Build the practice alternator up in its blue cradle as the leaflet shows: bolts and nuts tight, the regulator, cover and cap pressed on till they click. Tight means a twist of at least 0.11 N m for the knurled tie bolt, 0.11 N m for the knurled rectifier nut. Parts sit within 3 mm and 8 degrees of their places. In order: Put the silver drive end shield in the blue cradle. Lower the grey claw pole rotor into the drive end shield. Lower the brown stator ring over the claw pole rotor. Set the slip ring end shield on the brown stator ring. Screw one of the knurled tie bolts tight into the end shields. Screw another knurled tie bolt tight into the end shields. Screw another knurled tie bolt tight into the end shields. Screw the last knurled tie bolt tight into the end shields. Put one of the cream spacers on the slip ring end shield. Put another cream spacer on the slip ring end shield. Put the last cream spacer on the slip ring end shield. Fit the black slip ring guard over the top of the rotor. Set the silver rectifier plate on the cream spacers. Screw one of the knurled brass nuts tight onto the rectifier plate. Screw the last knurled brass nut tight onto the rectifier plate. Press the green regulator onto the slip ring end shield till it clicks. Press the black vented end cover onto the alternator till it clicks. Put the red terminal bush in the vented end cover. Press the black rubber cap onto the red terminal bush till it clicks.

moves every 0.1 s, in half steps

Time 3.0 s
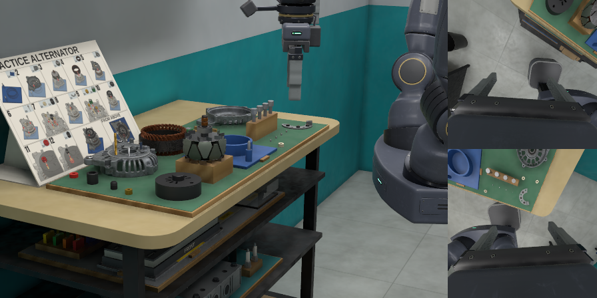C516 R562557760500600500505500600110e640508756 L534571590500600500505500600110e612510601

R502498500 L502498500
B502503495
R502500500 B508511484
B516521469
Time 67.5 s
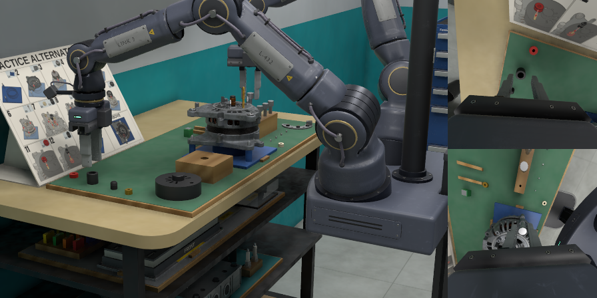C516 R518600710500600500600500496022e589513731 L430621640500600500527500596038e500534618

R502498500500388500500
R502498498500390500500
R502500500500388500500
R504500500500390500500
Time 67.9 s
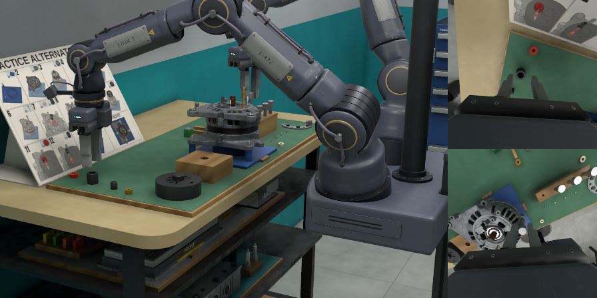C516 R518600710500600500570500572022e588515735 L430621640500600500527500596038e500534618

R504500500500388500500e493514527
R502500500500386500500
R502500502500390500500
R502498500500390500500
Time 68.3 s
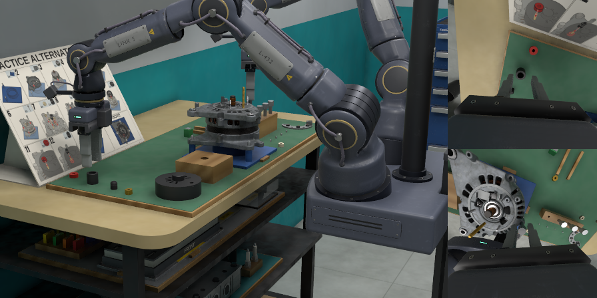C516 R518600710500600500494500600022e587517740 L430621640500600500527500596038e500534618

R502498500500388500500
R502500500500388500500
R502500500500388500500e489524527
R502498500500388500500
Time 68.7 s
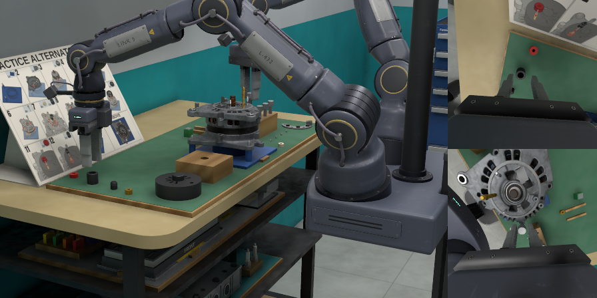C516 R519600710500600500422500563022e586521745 L430622640500600500527500596038e500534618

R502498500500386500500
R502498500500390500500
R502500500500388500500e487526530
R502500500500386500500
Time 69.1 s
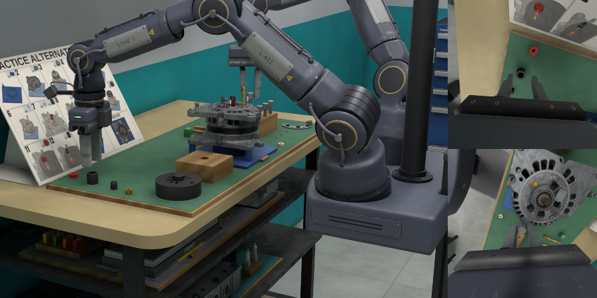C516 R518600710500600500401500485022e584526750 L430621640500600500527500596038e500534618

R502500500500388500500
R502500498500388502500e487532528
R502498500500396502478
R502498500500440500500
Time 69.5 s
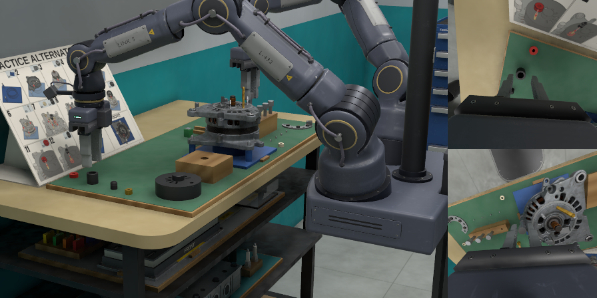C516 R518600710500600500443500418022e582532756 L430622640500600500527500596038e500534618

hold
R502500500500500500500
hold
hold
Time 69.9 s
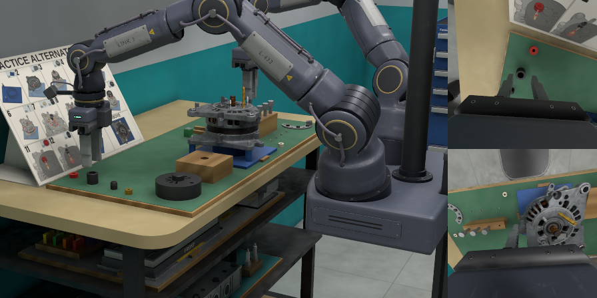C516 R518600710500600500451500413015e581532756 L430621640500600500527500596038e500534618

hold
hold
R504500500500546500500
R504500500500592500500
R502500500500608500500e509476477
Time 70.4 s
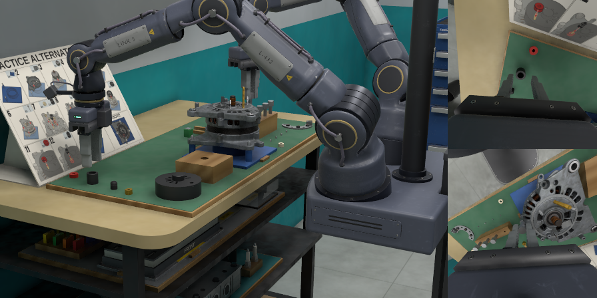C516 R518600710500600500418500443015e583529754 L430621640500600500527500596038e500534618

R502500500500610500500
R502500500500610500500
R502500500500610500500
R502500500500610500500
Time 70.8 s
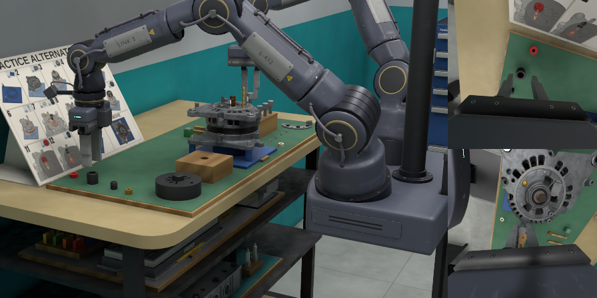C516 R519600710500600500402500520015e585524748 L430621640500600500527500596038e500534618

R502500500500610500500e504484479
R502500500500612500500
R500500500500608500500
R500500500500612500500
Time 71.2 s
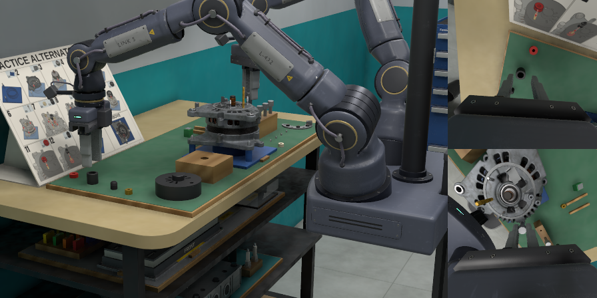C516 R519600710500600500449500586015e587520743 L430621640500600500527500596038e500534618

R500500500500610500500
R500500500500608500500
R500500500500610500500e498490484
R500500502500612500500
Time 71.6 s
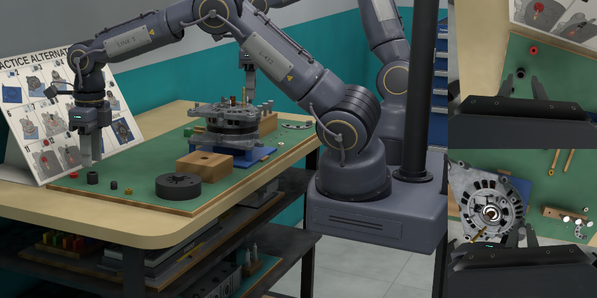C516 R519600710500600500528500596015e588516738 L430621640500600500527500596038e500534619

R500500502500612500500
R500500502500612500500
R500500502500612500500
R500500502502614500500
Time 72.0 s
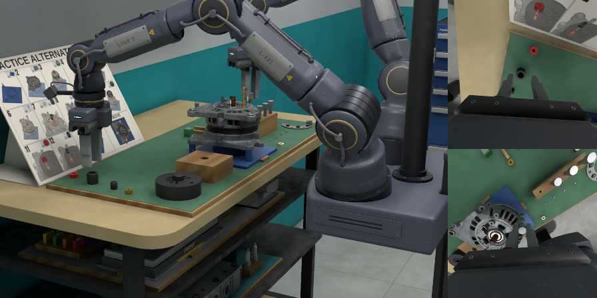C516 R519600710500600500590500544015e588514734 L430622640500600500527500596038e500534619

R500500502502610500500
R502500502500612500500e499496488
R502500502500608500500
R502500502500612500500
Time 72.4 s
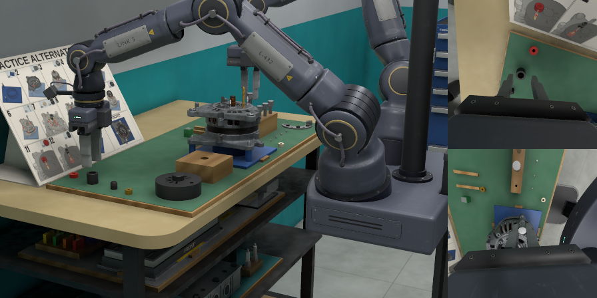C516 R518600710500600500593500464015e589512730 L430622640500600500527500596038e500534619

R502500502502612500500
R502500502502612500500
R502500502500604500514
R502500502500568500507
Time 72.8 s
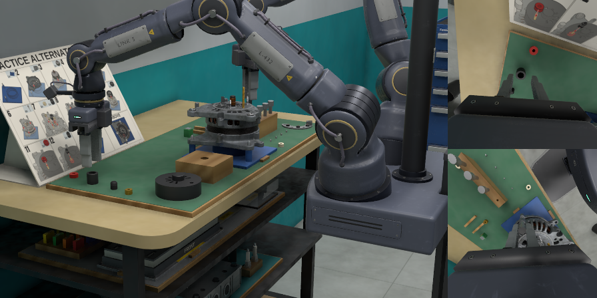C516 R518600710500600499542499409015e589511726 L430622640500600500527500596038e500534618

R502500502502522500500
R504500502502462500500
R504498500500414500500
R502498500500390500500
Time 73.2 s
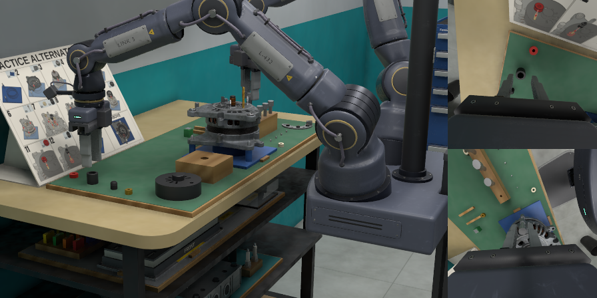C516 R519600710500600500572500430022e589511727 L430621640500600500527500596038e500534618

R502500500500388500500e495512525
R502500500500388500500
R502498502500390500500
R502498500500386500500
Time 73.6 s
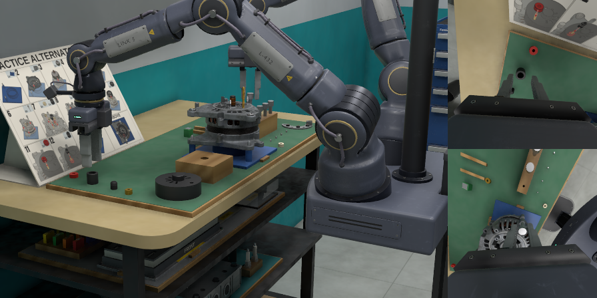C516 R518600710500600500600500506022e589513731 L430621640500600500527500596038e500534618

R502500500500388500500
R502500500500388500500
R502498500500388500500
R504498500500390500500e493514525
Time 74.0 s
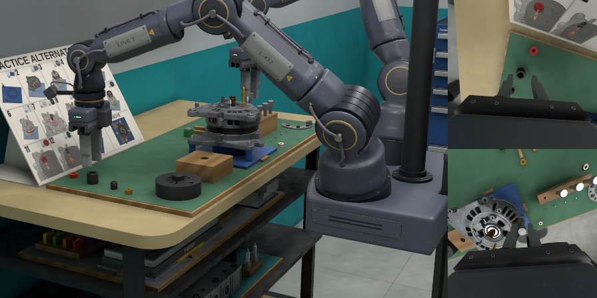C516 R518600710500600500562500579022e588515735 L430621640500600500527500596038e500534618

R504498500500388500500
R502500500500390500500
R502500500500388500500
R502500500500390500500
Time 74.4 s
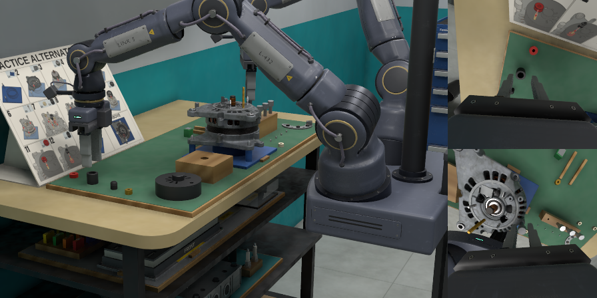C516 R518600710500600500484500599022e588517740 L430622640500600500527500596038e500534618

R502498500500388500500
R502498500500388500500e489520527
R502500500500388500500
R502500500500388500500
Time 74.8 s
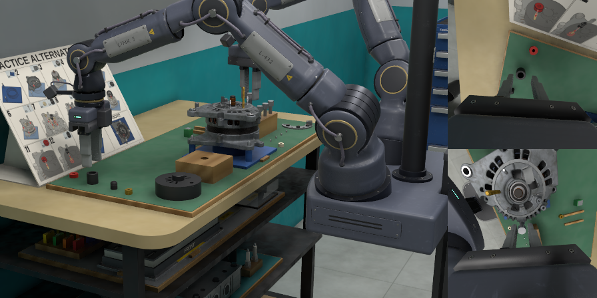C516 R518600710500600499416500554022e586521745 L430621640500600500527500596038e500534618

R502498498500388500500
R502498500500388500500e489526527
R502500500500390502500
R502500500500392502500
